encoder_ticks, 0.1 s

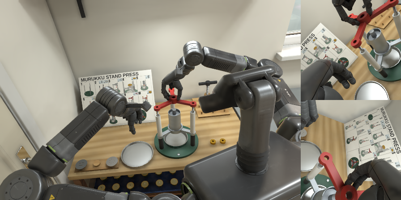R joints 110 25 -71 94 87 -87 31, 500 -20 278, -8 -8 -99, 76 63 -11, 29, tips 15 26 124, 24 69 125, 6 70 125, -10 43 56, -22 42 51. L joints 125 62 -88 123 97 -72 29, 425 181 257, 0 0 -100, -82 57 0, 44, tips 15 -17 124, 23 -76 125, 6 -76 125, -10 -40 66, -22 -39 59. Torso joints 199. Base. Camera -173 287 794, 78 -23 -58, -36 -93 -11
3302,2332,1238,3118,3035,1058,2398,29,15,26,124,24,69,125,6,70,125,-10,43,56,-22,42,51,3472,2758,1043,3444,3152,1230,2382,44,15,-17,124,23,-76,125,6,-76,125,-10,-40,66,-22,-39,59,199,0,0,2048

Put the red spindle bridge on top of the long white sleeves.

3288,2338,1230,3138,3016,1070,2413,13,19,57,112,22,52,120,6,54,119,-11,43,55,-21,42,51,3471,2758,1043,3444,3151,1230,2382,44,15,-17,124,23,-77,125,6,-77,125,-10,-40,66,-22,-39,59,199,0,0,2048
